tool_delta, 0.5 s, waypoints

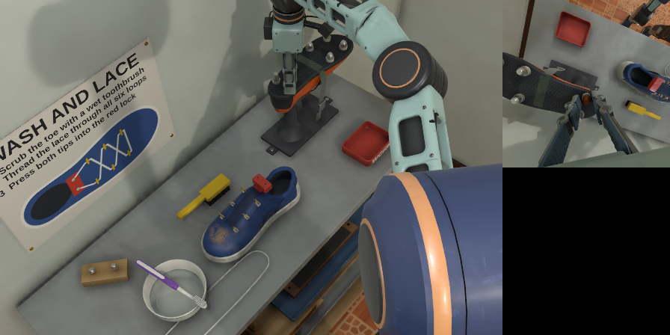R 22 913 945, 0 100 0, -12 0 -99, 25. Base. Camera 1132, -6 79 61, 100 7 0

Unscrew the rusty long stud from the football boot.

R499500500500500626500 B500500500
